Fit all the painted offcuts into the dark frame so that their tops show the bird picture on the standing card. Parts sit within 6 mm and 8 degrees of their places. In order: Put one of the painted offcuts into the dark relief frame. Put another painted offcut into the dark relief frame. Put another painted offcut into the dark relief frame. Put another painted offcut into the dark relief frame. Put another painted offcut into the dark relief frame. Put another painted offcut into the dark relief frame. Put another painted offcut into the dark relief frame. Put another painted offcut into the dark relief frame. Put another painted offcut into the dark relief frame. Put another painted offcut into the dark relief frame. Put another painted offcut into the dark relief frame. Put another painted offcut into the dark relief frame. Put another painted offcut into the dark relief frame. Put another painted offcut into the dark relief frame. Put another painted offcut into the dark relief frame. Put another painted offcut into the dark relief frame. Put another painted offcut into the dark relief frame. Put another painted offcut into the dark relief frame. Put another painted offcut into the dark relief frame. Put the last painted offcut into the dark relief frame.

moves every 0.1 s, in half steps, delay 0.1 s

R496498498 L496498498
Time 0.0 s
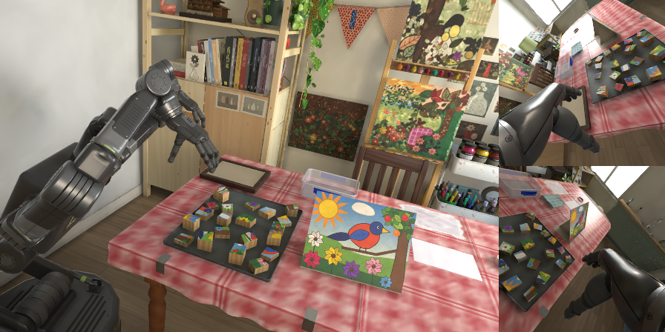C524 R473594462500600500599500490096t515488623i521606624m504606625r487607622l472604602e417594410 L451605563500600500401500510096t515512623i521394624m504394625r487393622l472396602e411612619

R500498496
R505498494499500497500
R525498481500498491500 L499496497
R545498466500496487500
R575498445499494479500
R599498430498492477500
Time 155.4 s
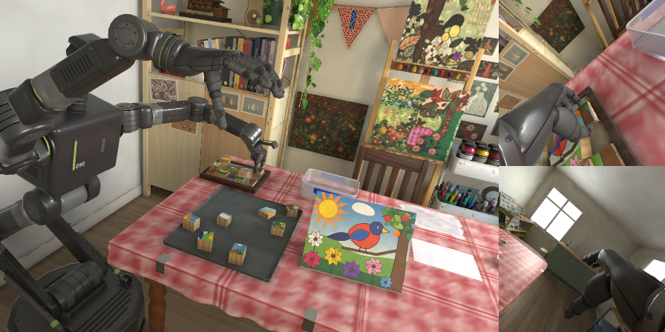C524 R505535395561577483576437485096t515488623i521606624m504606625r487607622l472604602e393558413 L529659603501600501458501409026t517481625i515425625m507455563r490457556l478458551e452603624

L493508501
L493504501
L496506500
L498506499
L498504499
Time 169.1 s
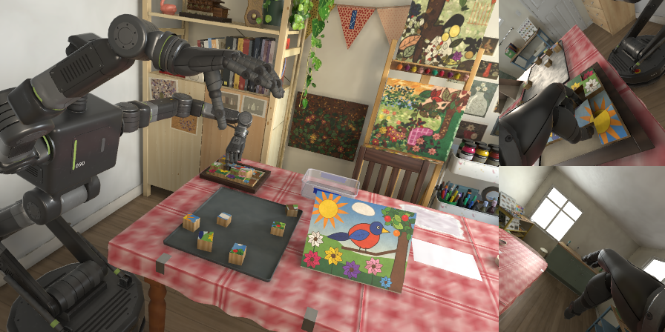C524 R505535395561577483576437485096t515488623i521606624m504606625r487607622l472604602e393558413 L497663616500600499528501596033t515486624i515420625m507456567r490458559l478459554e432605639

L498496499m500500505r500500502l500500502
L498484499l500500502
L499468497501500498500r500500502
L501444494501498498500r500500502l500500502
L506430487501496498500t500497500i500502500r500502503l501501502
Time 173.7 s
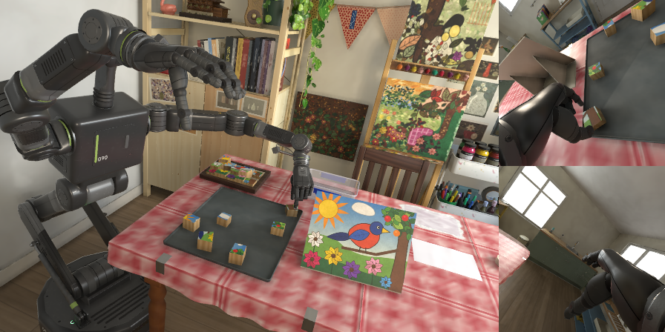C524 R489534386556577470571437468096t515488623i521606624m504606625r487607622l472604602e384557428 L562657536500600500492500600030t515484625i515423625m507457574r490460566l479461560e497605600

L496534503t500497500i500503500
L497526501t500495500i500505500
L496516500
L498504499t500495500i500505500
Lt499500500i500502500
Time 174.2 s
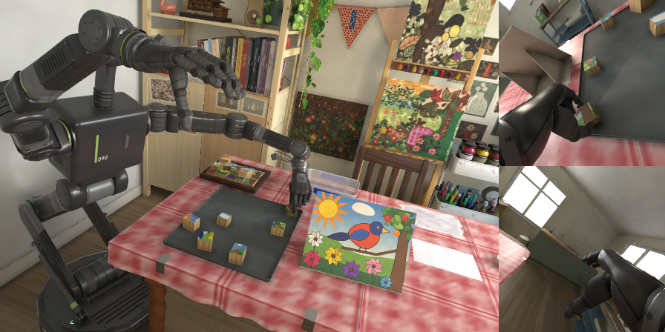C524 R489534386556577470571437468096t515488623i521606624m504606625r487607622l472604602e384558428 L562663536500600500492500600024t515481625i515426626m507457574r490460566l479461560e497609600

Lt500496499i500504499r500500499
Lt500493499i500507499m500500497r500500497l500500498
Ll501500497
Lt500493499m500500497r500500497
Li501507499m500500497r500500497l501499497
L496490500m500500497r500500497
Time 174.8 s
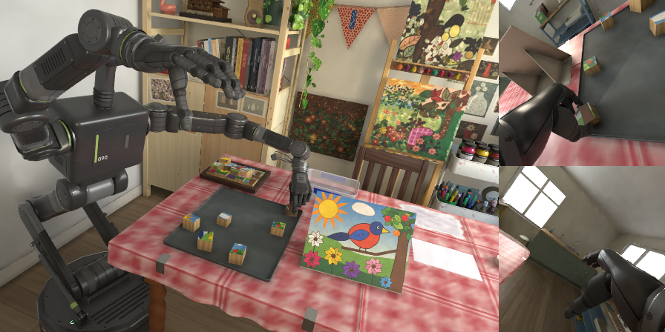C524 R489534386556577470571437468096t515488623i521606624m504606625r487607622l472604602e384558428 L562664536500600500492500600022t515480624i515428626m507457571r490460563l479461557e497609599

L496476500502498501500m500500497r500500497l500500498
L494450504503494499500m500500497r500499497l500500498
L490420511501484498500
L484412524501470498500e483458556
L475428535500454500500m500499498r499499499l500499499e473462576
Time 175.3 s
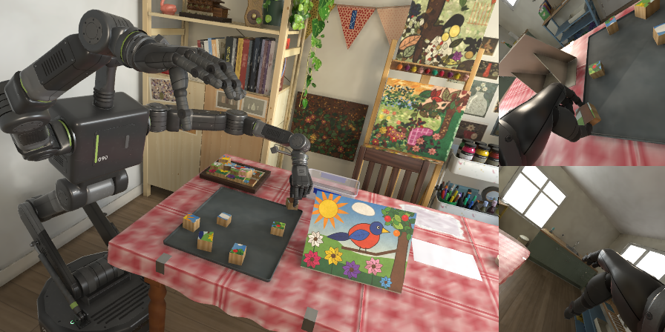C524 R489535386556577470571437468096t515488623i521606624m504606625r487607622l472604602e384558428 L561654537501600500486500599022t515479624i515428626m507456566r491459559l479461554e497606603

L467456546500440500500e462472590
L462480553500430500500
L461492555498426499500
L461498555497422501500
L461498555499422502500
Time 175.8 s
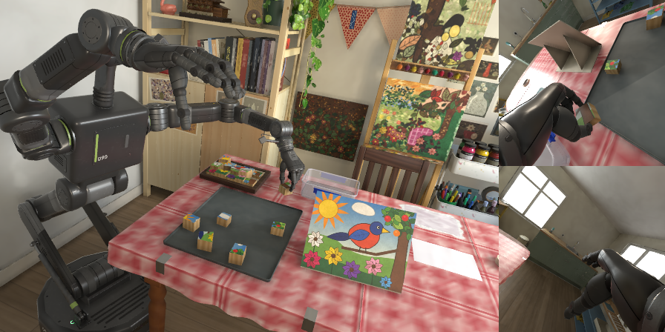C524 R489534386556577470571437468096t515488623i521606624m504606625r487607622l472604602e384557428 L554647549501600501439500579023t515479624i515428626m507455565r490458558l478460553e487600623

L461494555500422500500
L460496556500424500500
L462496557500422500500
L462496557500422500500
L463496555500422500500
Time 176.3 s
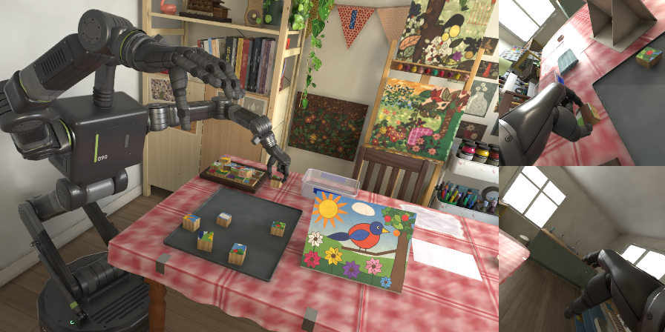C524 R489534386556577470571437468096t515488623i521606624m504606625r487607622l472604602e384557428 L545647562500600500404500529023t515479624i515428626m507455565r490458558l478460553e478601635

L462498557500422500500
L462498557502422501500
L462498557502422501500
L460498556501422503500
L459498558501422503500
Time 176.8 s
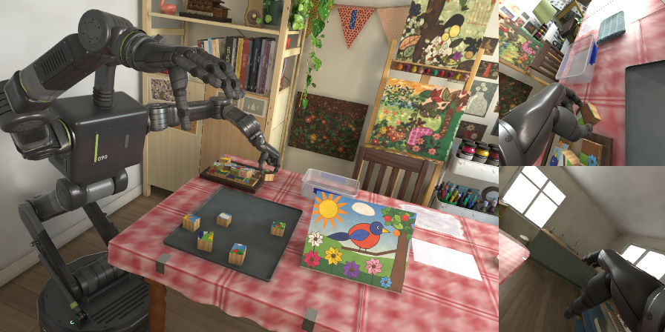C524 R489534386556577470571437468096t515488623i521606624m504606625r487607622l472604602e384557428 L537647575501600500405501467023t515479624i515428626m507455565r490458558l478460553e476602638

L459498558501422503500
L462498557502424501500
L463498555502424501500
L466500548501432503500
Re504500502 L471506539501444503500e504488497
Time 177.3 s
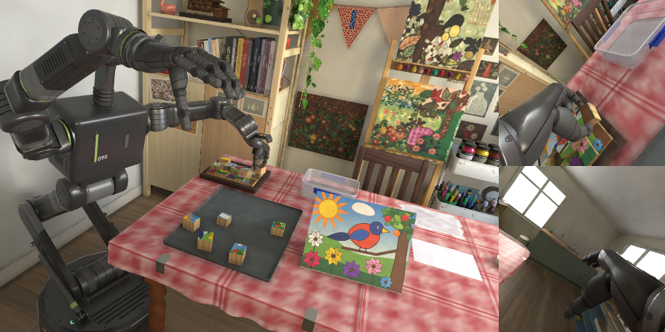C524 R489534386556577470571437468096t515488623i521606624m504606625r487607622l472604602e384557428 L528647588501600500441501419023t515479624i515428626m507455565r490458558l478460553e476602638

L478510527501460503500e503486499
L485512517501476503500e503488499
L491510509501488503500
hold
L497498501500498500500
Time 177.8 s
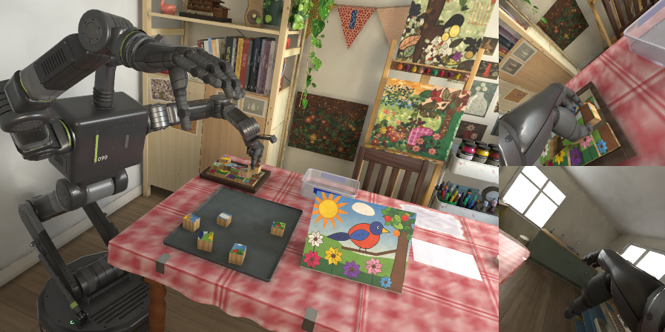C524 R489534386556577470571437468096t515488623i521606624m504606625r487607622l472604602e384557428 L524649593500600500463500407023t515479624i515428626m507455565r490458558l478460553e476600638

hold
hold
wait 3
L499498497501502498500
L501502498504502497500
L501510498
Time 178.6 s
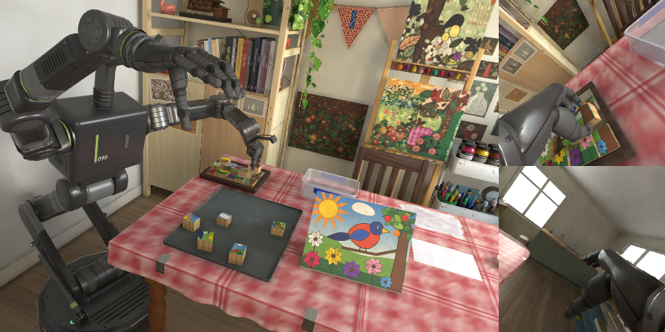C524 R489534386556577470571437468096t515488623i521606624m504606625r487607622l472604602e384557428 L525650593500600501463501407023t515479624i515428626m507455565r490458558l478460553e476601637

L498518499
L498526499
L496528500
L496520500
L492512503
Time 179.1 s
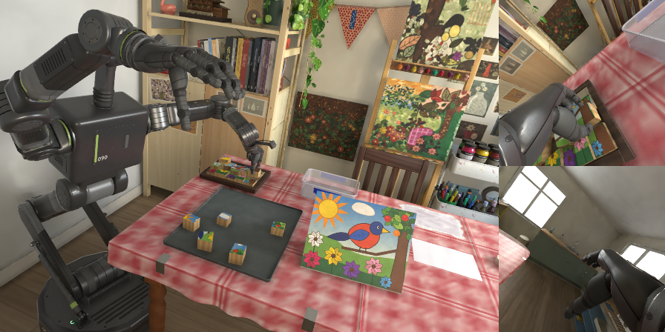C524 R489535386556577470571437468096t515488623i521606624m504606625r487607622l472604602e384557428 L525655593501600502463502407023t515479624i515428626m507455565r490458558l478460553e476601637

L493506501
L494508499
hold
L498502499
hold
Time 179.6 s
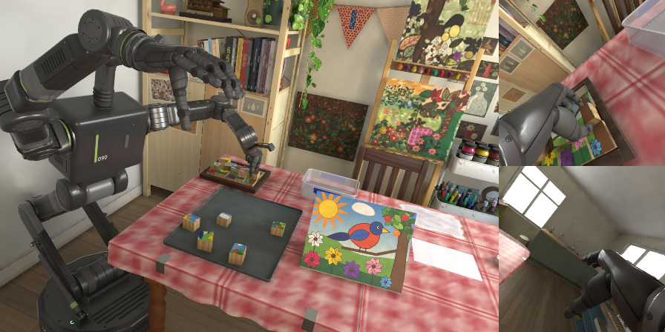C524 R489534386556577470571437468096t515488623i521606624m504606625r487607622l472604602e384557428 L524657593501600502463502407023t515479624i515428626m507455565r490458558l478460553e476602637

hold
Lt501493499l500499499
L496498500
L496500500
L496502500498500499500
L497502501
L497502501
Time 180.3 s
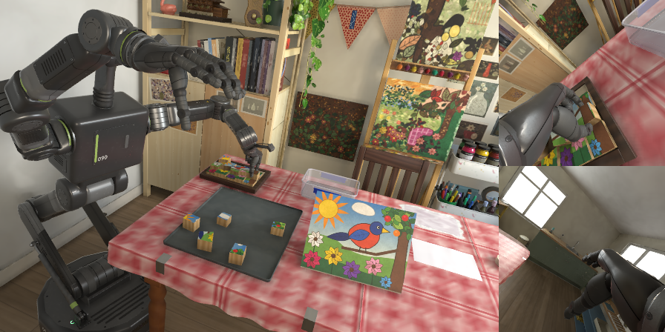C524 R489535386556577470571437468096t515488623i521606624m504606625r487607622l472604602e384557428 L524658593501600502463502407023t515479624i515428626m507455565r490458558l478459552e476602637

L498504499
L498506499
L498506499
L498504499
hold
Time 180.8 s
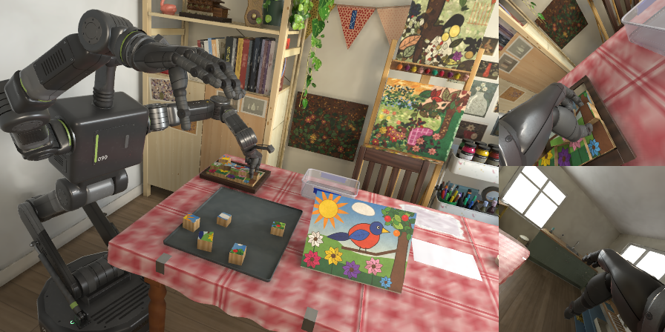C524 R489535386556577470571437468096t515488623i521606624m504606625r487607622l472604602e384557428 L524660593501600501463501407023t515479624i515428626m507455565r490458558l478459552e476602637

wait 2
Lt500497499i500504499
Lt499500500i500501500
Lt500501500i500499500
Lt500502500i500498500
Lt500502500i500497500
Lt500503500i500497500
Li500497500m500500502r500501502l500501501
Lm500501505r500500502
L497490501499500502500m500500506r501503504l501503503
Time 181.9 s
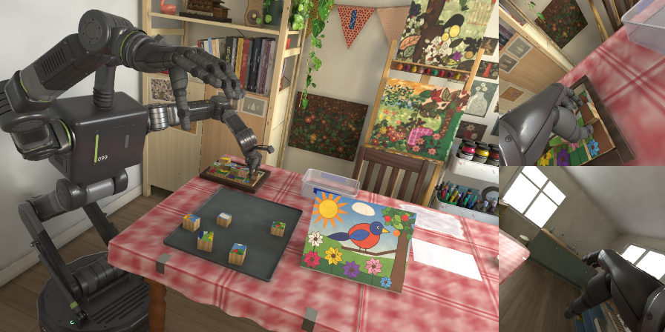C524 R489535386556577470571437468096t515488623i521606624m504606625r487607622l472604602e384557428 L524660593501600501463501407029t515483624i515424626m507455565r490458558l478459552e476602637

L497474501m499500506r501502504l501501505
L495456496498500504500m499500505l501501505
L493444486499504502500r500500502
L486450465500510500500t500503500i500497500r499500502l500500502
L478468434500518500500
